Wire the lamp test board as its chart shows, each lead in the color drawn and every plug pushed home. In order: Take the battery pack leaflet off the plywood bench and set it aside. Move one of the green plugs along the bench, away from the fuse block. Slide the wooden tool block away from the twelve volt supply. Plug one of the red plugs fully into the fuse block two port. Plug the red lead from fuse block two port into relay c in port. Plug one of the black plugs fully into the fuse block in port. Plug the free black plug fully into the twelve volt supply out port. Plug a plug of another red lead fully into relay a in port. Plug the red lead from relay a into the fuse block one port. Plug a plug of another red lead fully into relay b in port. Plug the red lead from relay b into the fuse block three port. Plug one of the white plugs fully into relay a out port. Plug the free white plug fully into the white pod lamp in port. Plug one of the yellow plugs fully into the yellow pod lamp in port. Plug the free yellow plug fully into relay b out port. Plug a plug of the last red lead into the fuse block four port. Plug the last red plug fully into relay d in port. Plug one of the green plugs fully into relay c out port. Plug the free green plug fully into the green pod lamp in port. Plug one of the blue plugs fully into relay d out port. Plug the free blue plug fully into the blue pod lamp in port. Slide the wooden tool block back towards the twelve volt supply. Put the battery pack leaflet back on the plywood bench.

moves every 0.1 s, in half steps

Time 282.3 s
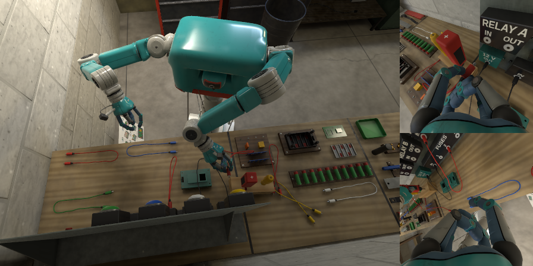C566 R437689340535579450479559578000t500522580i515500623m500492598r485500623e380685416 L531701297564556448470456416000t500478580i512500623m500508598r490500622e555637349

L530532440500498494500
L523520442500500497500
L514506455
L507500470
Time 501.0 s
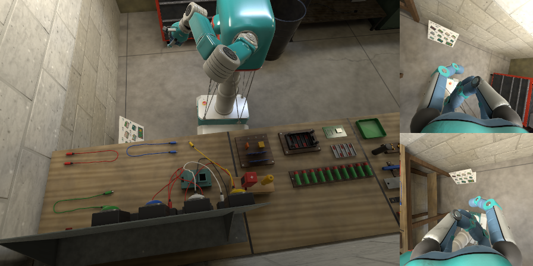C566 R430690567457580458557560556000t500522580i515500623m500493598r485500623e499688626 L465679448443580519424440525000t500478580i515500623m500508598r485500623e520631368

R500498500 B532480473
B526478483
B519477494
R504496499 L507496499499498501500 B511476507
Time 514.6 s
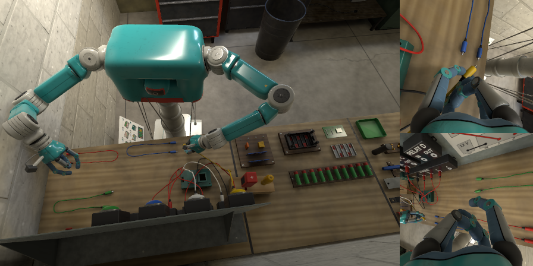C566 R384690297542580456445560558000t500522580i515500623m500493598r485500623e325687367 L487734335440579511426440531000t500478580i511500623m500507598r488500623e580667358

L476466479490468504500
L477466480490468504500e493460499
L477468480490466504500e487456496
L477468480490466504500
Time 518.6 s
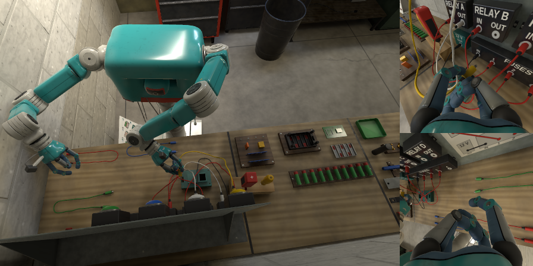C566 R384690297542580456445560558000t500522580i515500623m500493598r485500623e325687367 L483705297573546449478445419000t500478580i511500623m500507598r488500623e503643342

L539500420499494499500
L536502423
L529500428
L516498446
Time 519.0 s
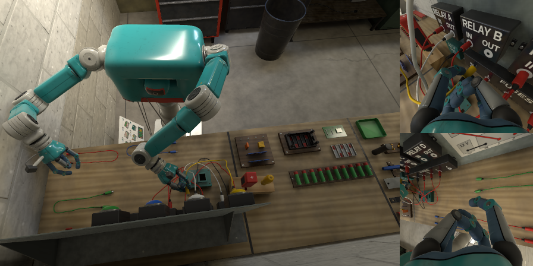C566 R384690297542580456445560558000t500522580i515500623m500493598r485500623e325687367 L490706280574546450479445419000t500478580i511500623m500508598r488500623e504647341

L505498466
L501498484
L500496494
L501496499
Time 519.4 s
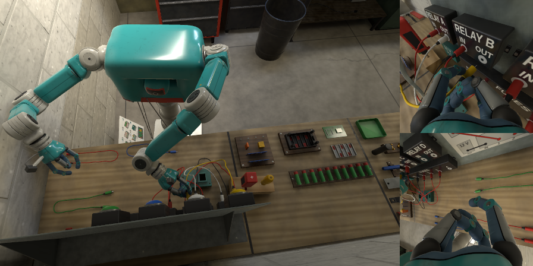C566 R384690297542580456445560558000t500522580i515500623m500492598r485500623e325687367 L490706276573546450479445419000t500478580i511500623m500507598r488500623e504649340

hold
hold
hold
hold
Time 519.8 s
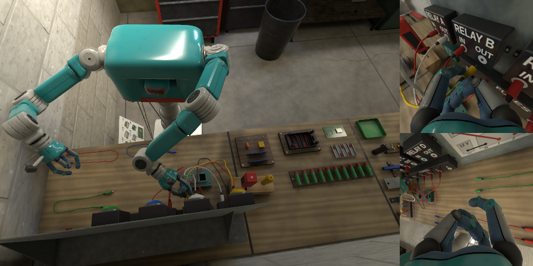C566 R384690297542580456445560558000t500522580i515500623m500493598r485500623e325687367 L490706276573546450479445419000t500478580i511500623m500507598r488500623e504649340

Lr515500492
Lr518500489
hold
hold
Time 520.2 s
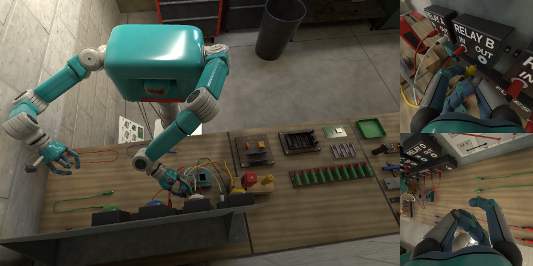C566 R384690297542580456445560558000t500522580i515500623m500492598r485500623e325687367 L490706276573546450479445419000t500478580i511500623m500508598r489500623e504649340

hold
Lr517500490
hold
hold
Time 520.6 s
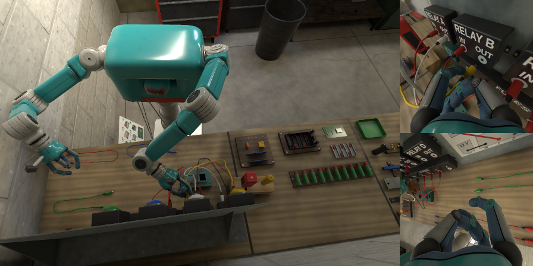C566 R384690297542580456445560558000t500522580i515500623m500493598r485500623e325687367 L490706276573546450479445419000t500478580i511500623m500507598r489500623e504649340

hold
L500496497503502500500
L501496493506504500500
L501496493507504501500
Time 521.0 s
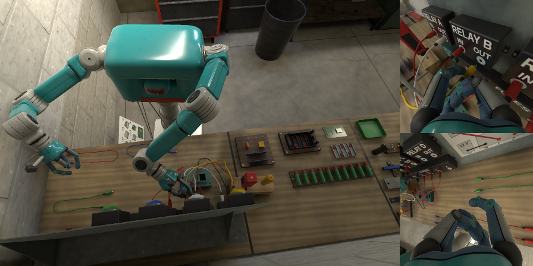C566 R384690297542580456445560558000t500522580i515500623m500493598r485500623e325687367 L490706275572547450478447418000t500478580i511500623m500508598r489500622e504649340

L501494493507504501500
L503494491507504501500
L503496491506502500500
L501496493503502500500
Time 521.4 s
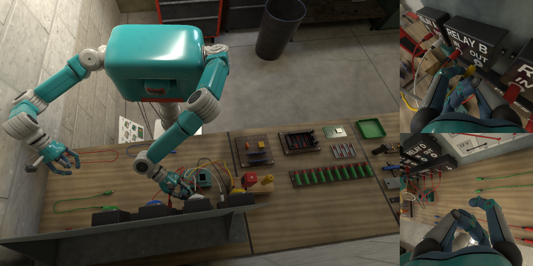C566 R384690297542580456445560558000t500522580i515500623m500493598r485500623e325687367 L491706273571550451476451416000t500478580i512500623m500507598r490500622e505649340

L501498493
L501496496500500500500
hold
hold
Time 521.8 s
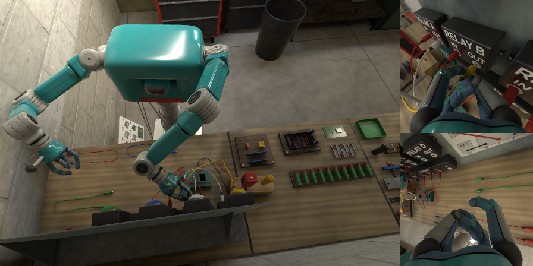C566 R384690297542580456445560558000t500522580i515500623m500493598r485500623e325687367 L491705272571550451476452416000t500478580i512500623m500507598r490500622e505650340

hold
L503498500
L501498499
hold
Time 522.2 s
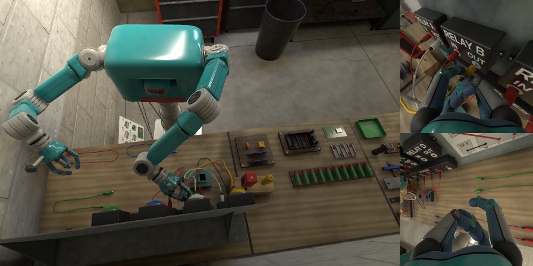C566 R384690297542580456445560558000t500522580i515500623m500492598r485500623e325687367 L491706272571550451476451416000t500478580i512500623m500508598r490500622e505650340

hold
hold
hold
hold
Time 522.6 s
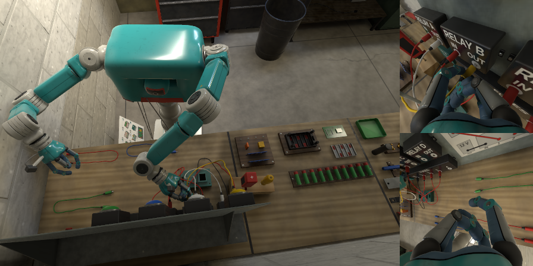C566 R384690297542580456445560558000t500522580i515500623m500493598r485500623e325687367 L491706272571550451476451416000t500478580i512500623m500507598r490500622e505650340

L501496499500500503500
L503498497500500506500
L504498496499500513500
L506496497497500523500
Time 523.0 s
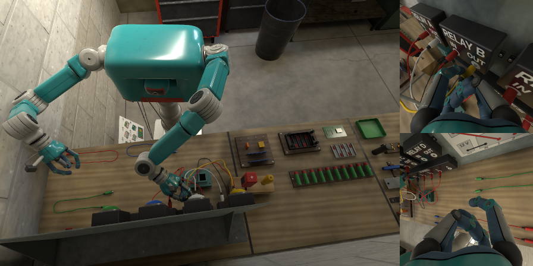C566 R384690297542580456445560558000t500522580i515500623m500493598r485500623e325687367 L491706271567555450479450416000t500478580i512500623m500508598r490500622e507649340

L507494496495500531500
L507496496495500534500
L504496496499500516500
L501498496501500487500
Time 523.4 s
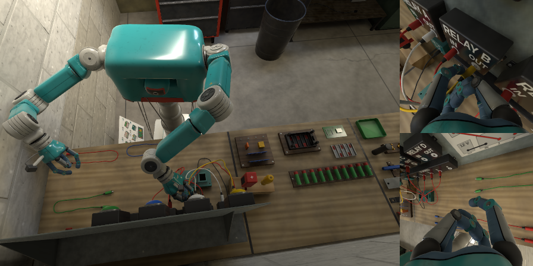C566 R385690297542580456445560558000t500522580i515500623m500493598r485500623e325687367 L492705271558563449487446417000t500478580i512500624m500507598r490500621e515646339

L497500494502500469500
L499502493504500462500
L500500494502500472500
hold
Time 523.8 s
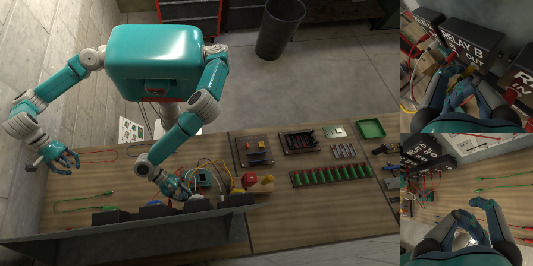C566 R384690297542580456445560558000t500522580i515500623m500493598r485500623e325687367 L491706271571551451476451416000t500478580i514500624m500508598r493500620e505651339

hold
L503498497497500514500
L504500496496500530500
L504498496495500537500
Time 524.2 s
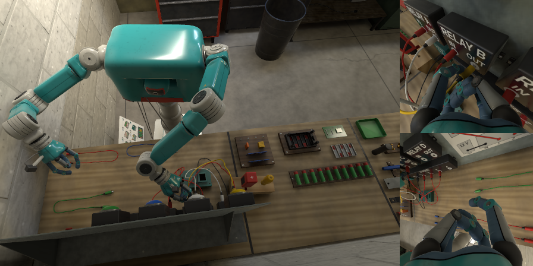C566 R384690297542580456445560558000t500522580i515500623m500492598r485500623e325687367 L491706271563559450483447417000t500478580i514500624m500508598r493500620e509649339

L504498496495500534500
L501498496500500508500
L500500497503500480500
L496502496504500465500
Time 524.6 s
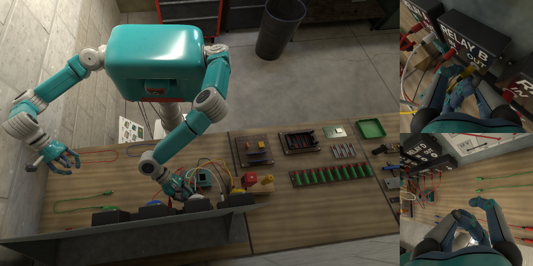C566 R384690297542580456445560558000t500522580i515500623m500493598r485500623e325687367 L491706271564558450483447417000t500478580i515500624m500507598r493500620e511648339

L496502496504500465500
L500500497503500477500
hold
hold
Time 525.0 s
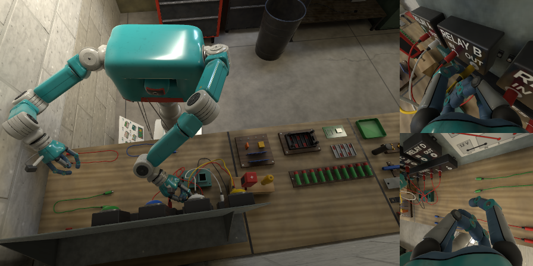C566 R384690297542580456445560558000t500522580i515500623m500493598r485500623e325687367 L491706270571550451476451416000t500478580i515500625m500508598r494500620e504652339

Li489500494m500508496r505500497
L500498497i506500498m500509489r491500499
Li509500499r491500500
Li509500499r491500500
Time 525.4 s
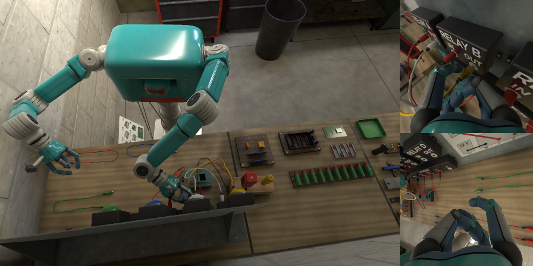C566 R384690297542580456445560558000t500522580i515500623m500493598r485500623e325687367 L491706270571550451476451416000t500478580i520500623m500507599r488500619e504652339

Li503500500r490500502
Li497500500r495500503
L500498503500500500500i494500500r498500503
Lr501500503
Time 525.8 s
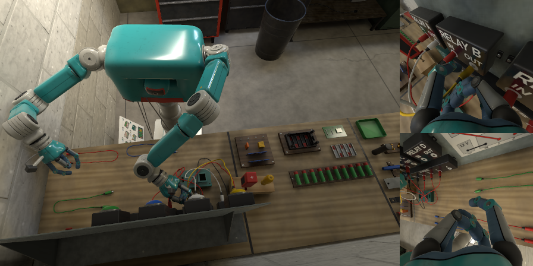C566 R384690297542580456445560558000t500522580i515500623m500493598r485500623e325687367 L491707270571550450476451416000t500478580i520500623m500507598r482500622e504652339

hold
hold
L500496506503504500500
L502494510507508501500
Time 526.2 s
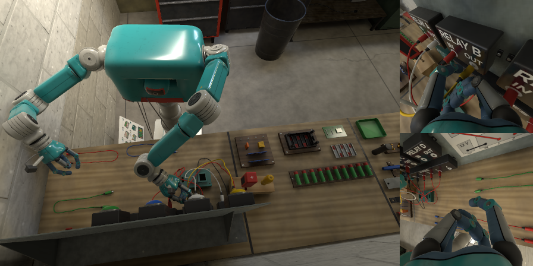C566 R384690297542580456445560558000t500522580i515500623m500493598r485500623e325687367 L491707270570551450475452416000t500478580i517500623m500508597r483500623e505651339

L503494514508510500500
L503494514508510500500
L502494513507510501500
L502494510507508501500
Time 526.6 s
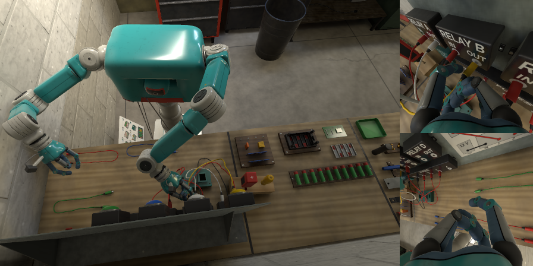C566 R384690297542580456445560558000t500522580i515500623m500493598r485500623e325687367 L491706273566555448468458415000t500478580i517500623m500507598r483500623e509647340

hold
hold
hold
Li498500500
Li485500494r515500495
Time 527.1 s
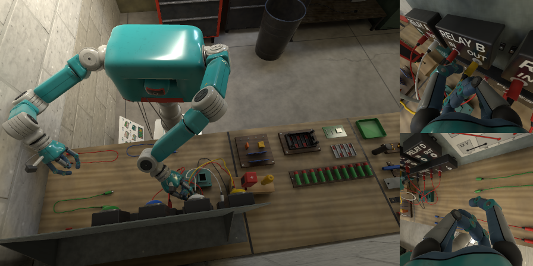C566 R384690297542580456445560558000t500522580i515500623m500493598r485500623e325687367 L491706273565555448467459415000t500478580i516500623m500508597r483500623e510647340

Li481500490r519500490
Li482500489r518500489
Li482500488r518500488
hold
Li483500488r518500488
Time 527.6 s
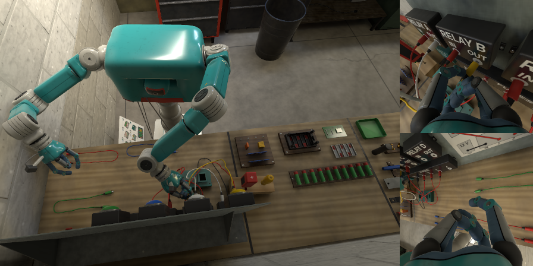C566 R384690297542580456445560558000t500522580i515500623m500493598r485500623e325687367 L492706273565555448468459415000t500478580i510500620m500507598r490500621e510647340

hold
hold
hold
L501500499499502501500
L503504497
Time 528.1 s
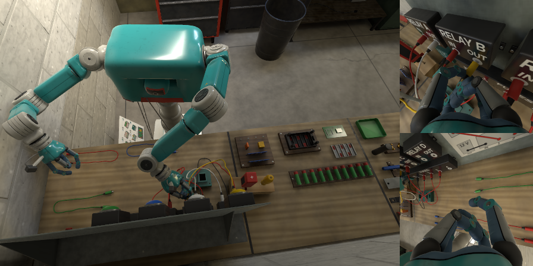C566 R384690297542580456445560558000t500522580i515500623m500493598r485500623e325687367 L491706273565556448467458415000t500478580i509500620m500508597r490500621e510646340

L504502493497502509500
L504500490497502517500
L506496489497500523500
L507496487496500527500
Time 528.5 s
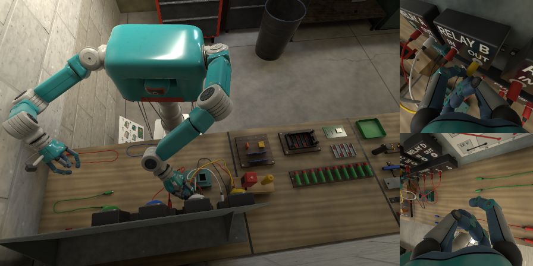C566 R384689297542580456445560558000t500522580i515500623m500493598r485500623e325687367 L492707273557562447473453416000t500478580i509500619m500507598r490500621e515645339

L506498489496500530500
L506498489496500527500
L504498490497500517500
hold
